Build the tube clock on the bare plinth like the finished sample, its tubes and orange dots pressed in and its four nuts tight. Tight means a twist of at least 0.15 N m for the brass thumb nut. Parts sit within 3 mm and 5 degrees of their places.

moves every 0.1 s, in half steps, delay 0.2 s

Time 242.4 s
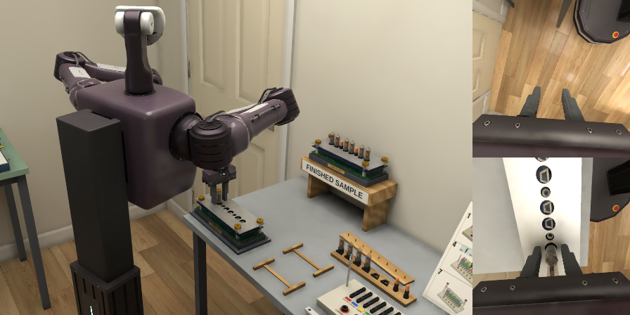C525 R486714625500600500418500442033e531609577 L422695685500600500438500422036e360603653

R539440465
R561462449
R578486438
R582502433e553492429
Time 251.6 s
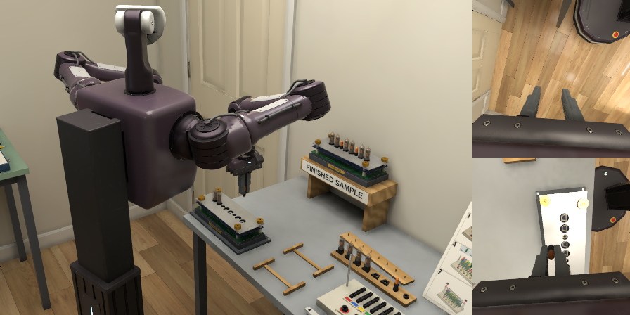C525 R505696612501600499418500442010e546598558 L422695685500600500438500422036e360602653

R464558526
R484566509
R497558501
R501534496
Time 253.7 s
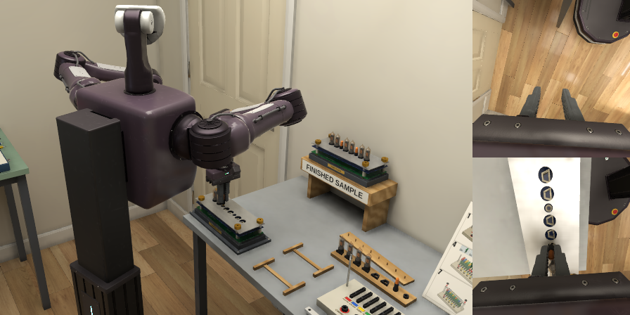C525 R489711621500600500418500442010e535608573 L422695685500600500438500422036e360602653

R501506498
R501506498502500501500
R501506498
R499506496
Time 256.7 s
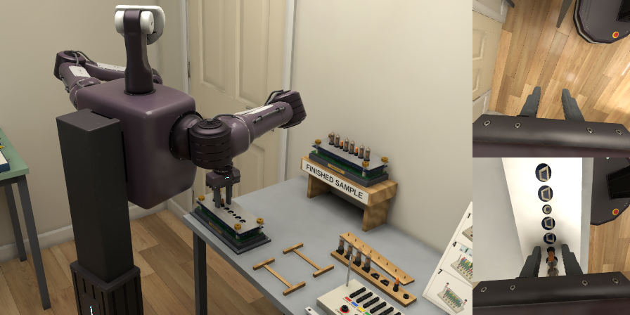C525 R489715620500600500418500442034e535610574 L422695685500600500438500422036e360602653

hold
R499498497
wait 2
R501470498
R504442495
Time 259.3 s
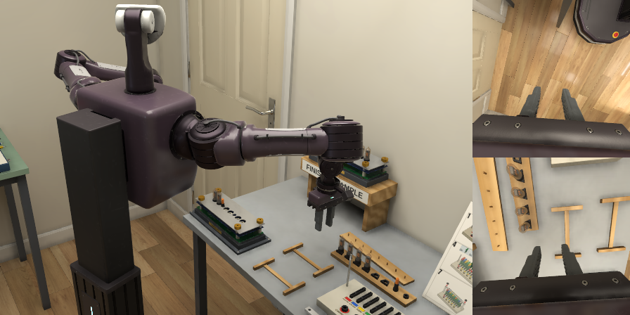C525 R571705569500600500418500442034e558605503 L422695685500600500438500422036e360601653

R589508441
R584514446
R560526461e504518512
R530534479e505524510
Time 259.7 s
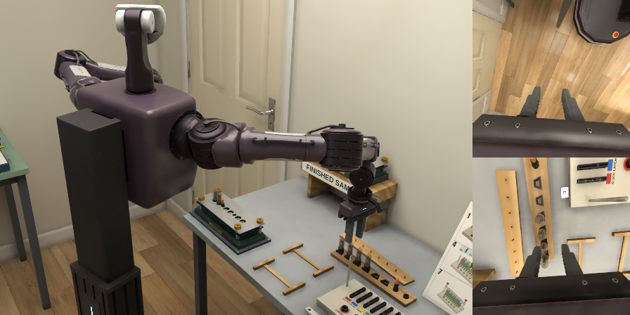C525 R591707556500600500418500442034e557607498 L422695685500600500438500422036e360601653

R509524492
hold
hold
hold
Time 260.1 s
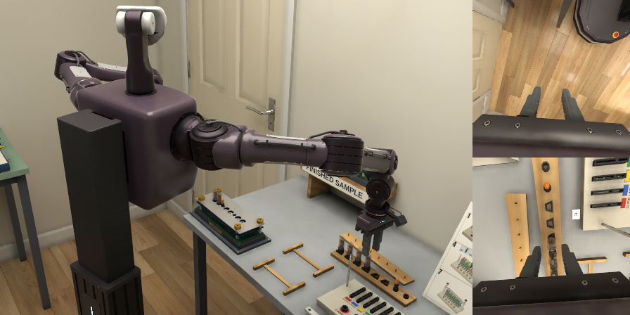C525 R600713551500600500418500442034e558611499 L423695685500600500438500422036e360602653

R499498497
hold
R498506499
R496518501
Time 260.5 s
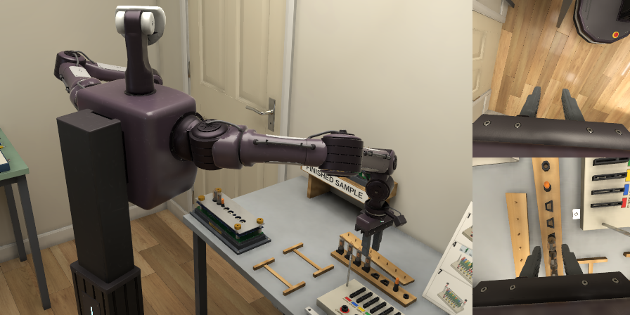C525 R600713551500600500418500442034e558610499 L422695685500600500438500422036e360602653

R496530501
R496538499
R496536499
R498532499
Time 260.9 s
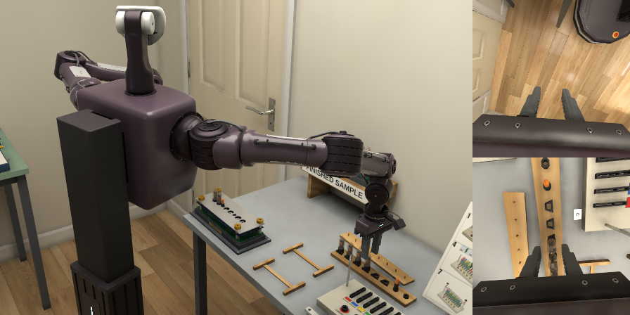C525 R600717551500600500418500442034e558612500 L422695685500600500438500422036e360602653

R498522499
R499510497
hold
R498498499500502500500
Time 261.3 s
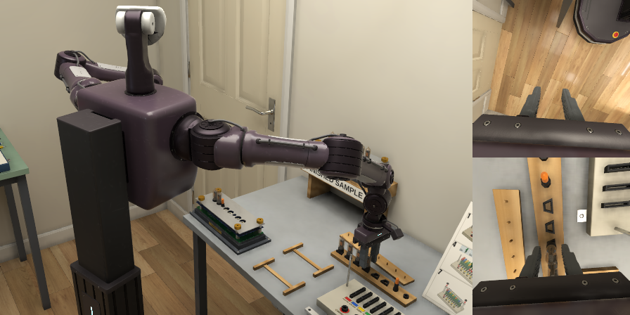C525 R600724551500600500418500442034e559614503 L422695685500600500438500422036e360602653

R498498499500502500474
hold
hold
hold
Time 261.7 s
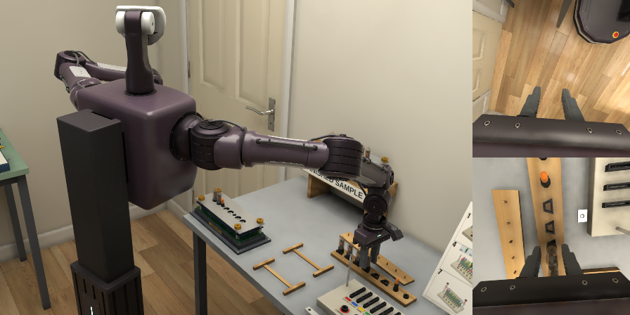C525 R600724551500600500418500443034e559615503 L422695685500600500438500422036e360602653

hold
hold
hold
hold
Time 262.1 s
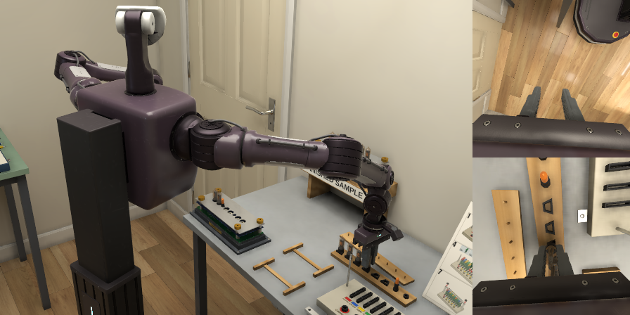C525 R600724551500600500418500443016e559615503 L422695685500600500438500422036e360602653

hold
hold
R494498498
R494498500
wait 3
R499486497
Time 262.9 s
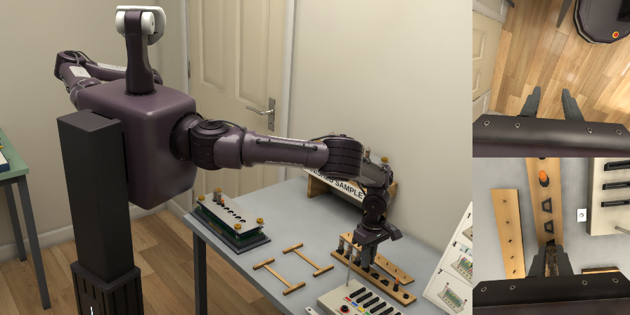C525 R599724551500600500418500443016e559614503 L422695685500600500438500422036e360602653

R499470497
R498450499
R496434501
R484418509
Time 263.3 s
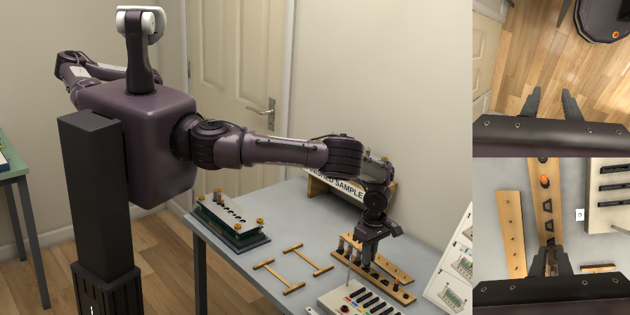C525 R599720551500600500418500443016e558614501 L422695685500600500438500422036e360602653

R466414520e494470485
R441436537
R420466551
R407486557
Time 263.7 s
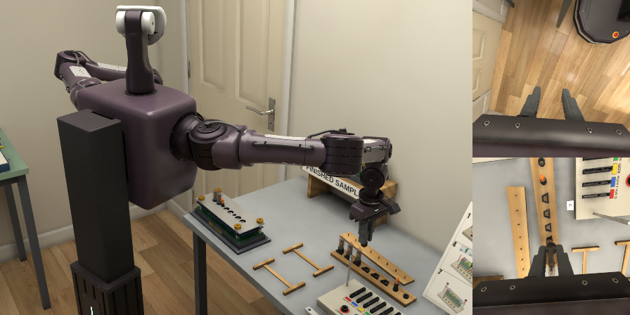C525 R594703554500600500418501443016e557609496 L422695684500600500438500422036e360602653

R406494559
R407498557
R407498557e511494544
R407496557e510488552
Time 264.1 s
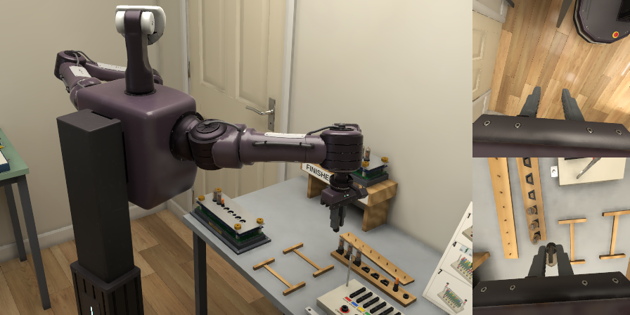C525 R574700567500600500418500443016e558607499 L422695685500600500438500422036e360602653

R406496559e509488560
R406496559
R406496559
R407498557
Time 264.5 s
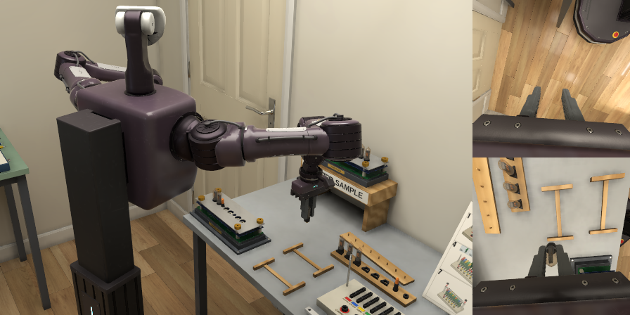C525 R554700580500600500418500443016e559605509 L422695685500600500438500422036e360602653

R407498557e493494589
R407496557502498501500e485478594
R409496558e478480596
R409496558e472494596
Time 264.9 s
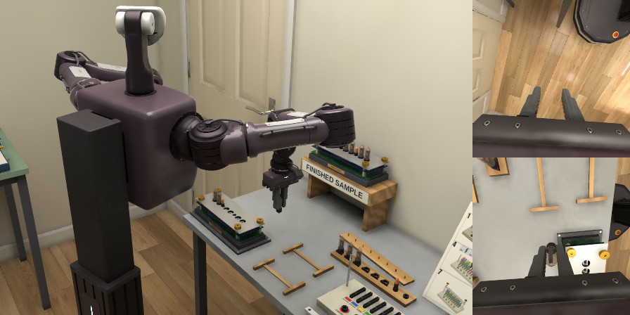C525 R533699594500600500418500443016e559605527 L422695685500600500438500422036e360602653

R408496555e467502592
R408496555e456490593
R409500556e445484593
R417512552e447502583
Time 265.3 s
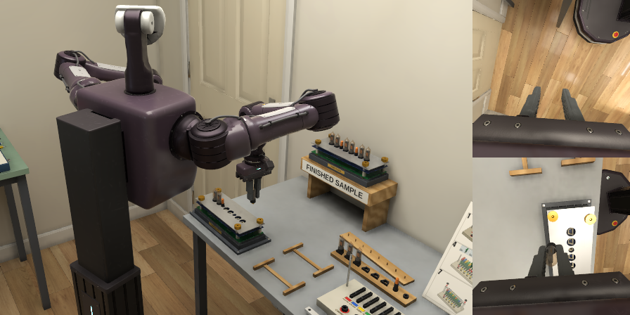C525 R512699607500600500418500442016e553602548 L422695685500600500438500422036e360602653

R428526545e451520570
R458544526
R488554504
R501536496
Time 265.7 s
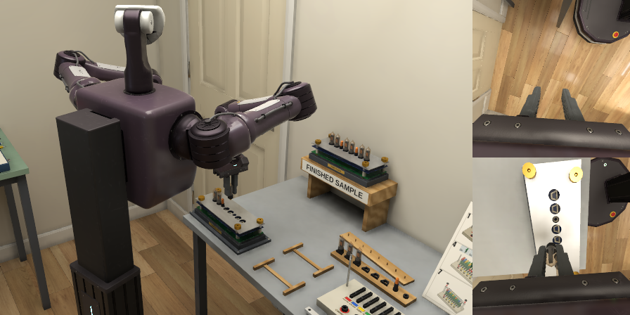C525 R495703618500600500418500442016e541602567 L422695685500600500438500422036e360602653

hold
hold
hold
R496498492
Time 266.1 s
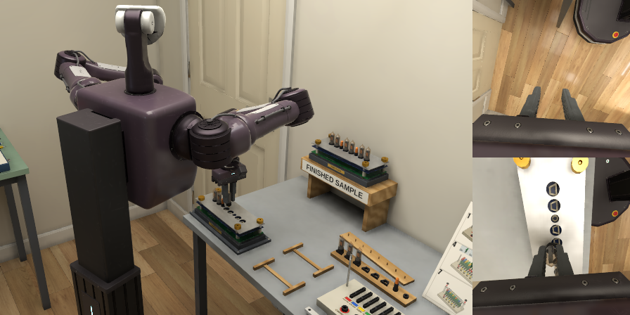C525 R494709618500600500418500442016e539607569 L422695685500600500438500422036e360602653

R493500489
R492502487
R491502489
R496504492
